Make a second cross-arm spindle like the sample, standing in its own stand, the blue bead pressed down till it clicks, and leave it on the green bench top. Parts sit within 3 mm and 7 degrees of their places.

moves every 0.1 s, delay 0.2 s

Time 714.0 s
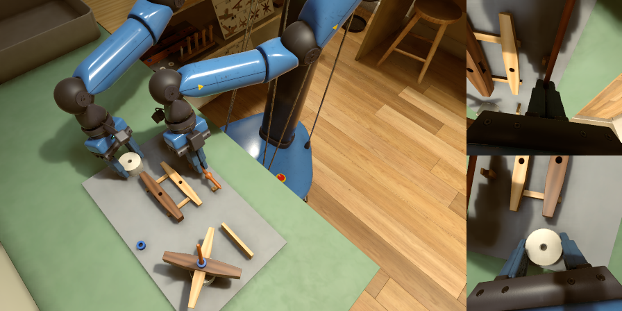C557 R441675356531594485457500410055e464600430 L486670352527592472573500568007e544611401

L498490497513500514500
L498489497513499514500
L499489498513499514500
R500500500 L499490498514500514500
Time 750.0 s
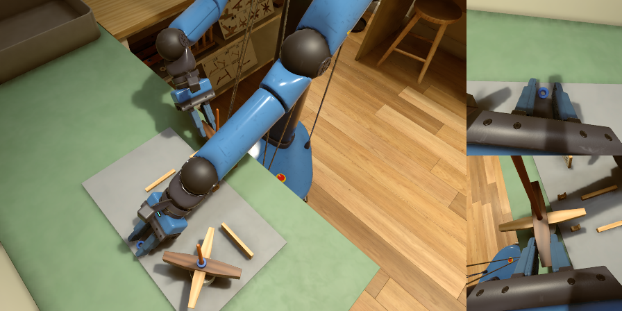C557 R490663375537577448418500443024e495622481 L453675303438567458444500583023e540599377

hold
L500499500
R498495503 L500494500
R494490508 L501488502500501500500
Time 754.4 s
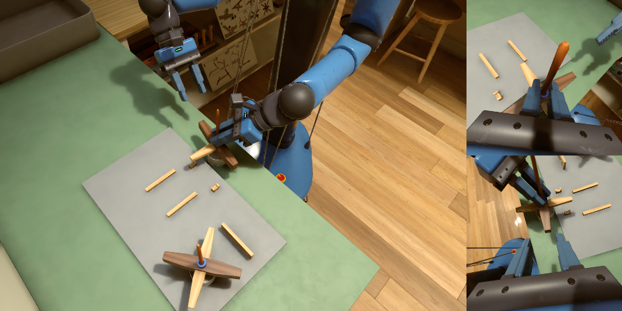C557 R481646391536577448418500443042e500621488 L494656366426567506508500600017e588621425

hold
L500510500
L500505500
L500500500
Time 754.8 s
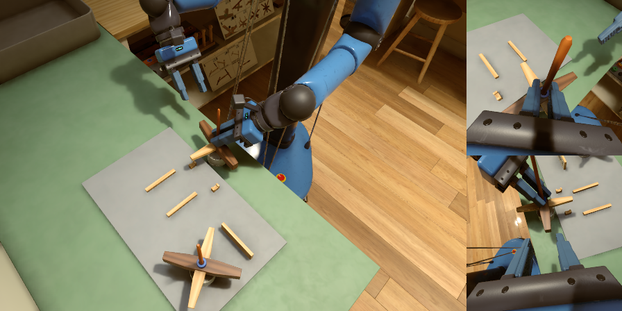C557 R481646392536577448418500443042e500621488 L494657366424565506508501600017e589621425

L500497500
L500495500
L500494500
hold
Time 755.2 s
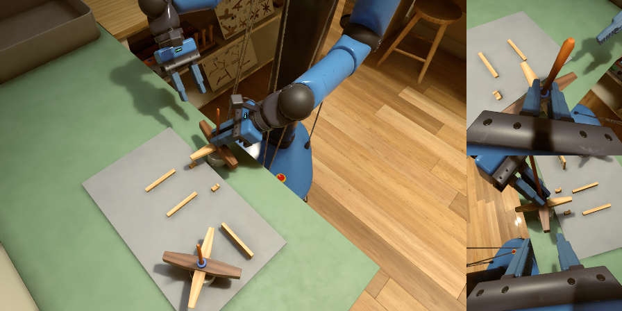C557 R481646391537577448418500443042e500621488 L494657366426567506508500600017e588621425

hold
hold
L500502500500500500518
L500504500
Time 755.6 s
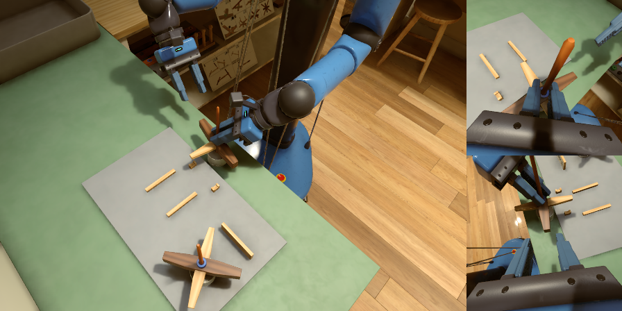C557 R481646392536577448418500443042e500621488 L494656366426567506508500600017e588621424

L501503500
hold
hold
hold
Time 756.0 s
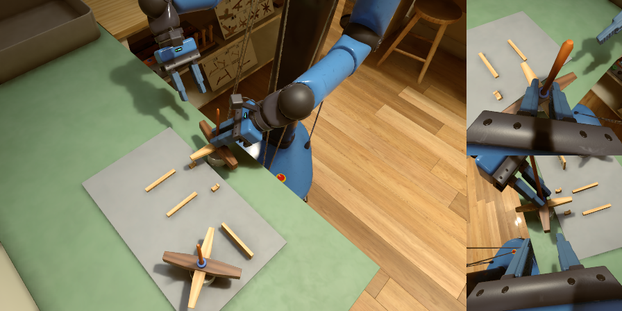C557 R481646391537577448418500443042e500621488 L494657366426567506508500600029e588621425

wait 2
L504496500
L510490500
L520483500
L529475499
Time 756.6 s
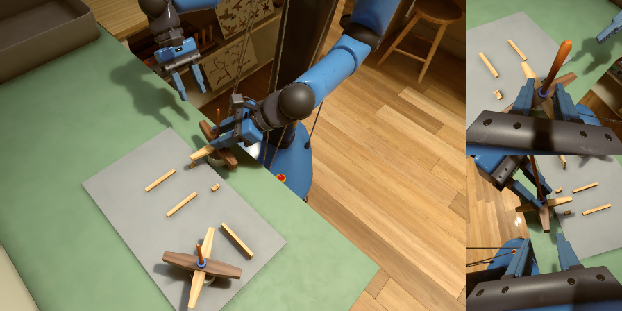C557 R481646391537577448418500443042e500621488 L495656366426567506508500600035e589621425

L536470498
L540468498
L541469498
L539470498
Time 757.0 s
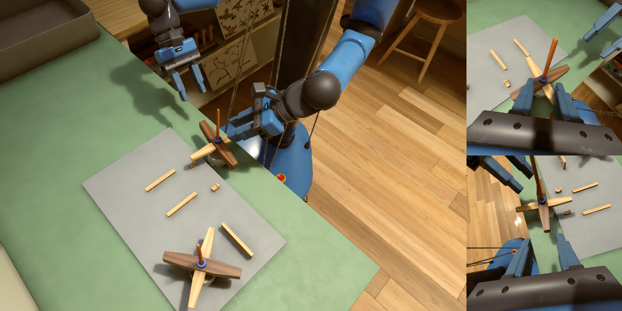C557 R481646391537577448418500443042e500621488 L507646365426567506508500600035e590621430

L530478499
L519486499
L509493499
L502498500500501500500
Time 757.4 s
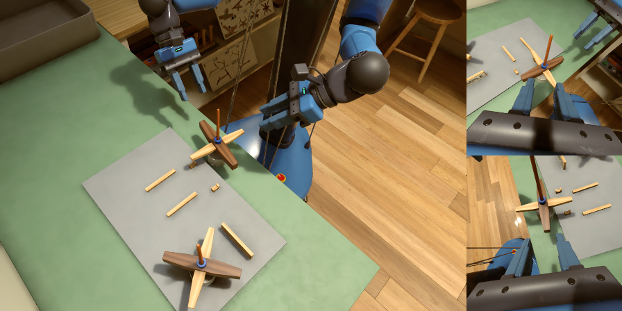C557 R481646392537577448418500443042e500621488 L523634364426567506508500600035e588620433

L500500500
hold
hold
hold
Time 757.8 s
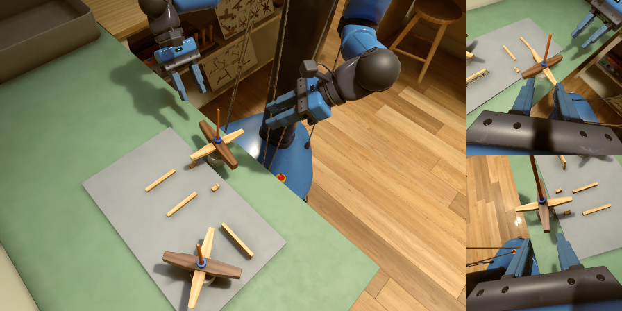C557 R481646391537577448418500443042e500621488 L526632364426567507509500600035e587620433

hold
hold
hold
hold
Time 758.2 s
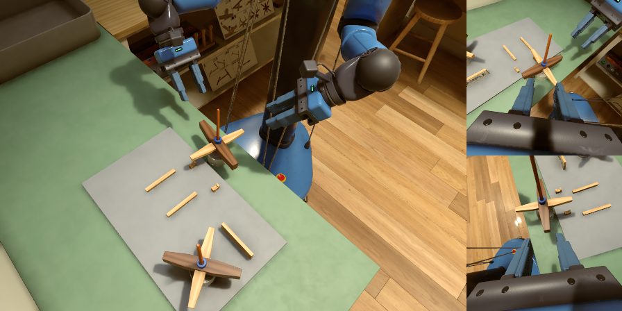C557 R481646391537577448418500443042e500621488 L526632364426567507509500600035e587620433

hold
hold
hold
hold
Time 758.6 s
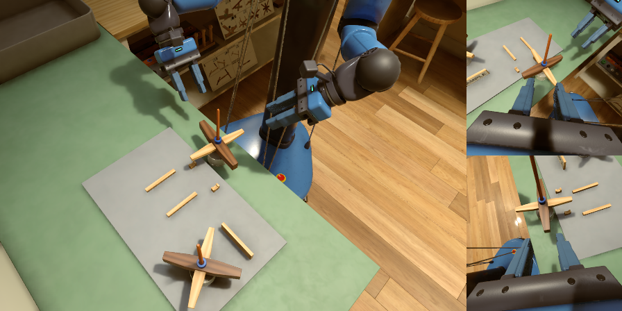C557 R481646391537577448418500443042e500621488 L526632364426567507509500600035e587620433

done
